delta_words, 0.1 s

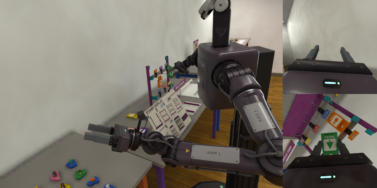R 202 485 1532, -76 53 39, -65 -66 -38, 52. L -197 319 496, -92 -38 -7, -17 23 96, 74. Base. Camera 800, -4 39 92, 99 11 0

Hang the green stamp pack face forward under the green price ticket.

R right 15 down 9 away 17 tipaway 9 ccw 4 tipright 3 close 1 L right 0 B500500500
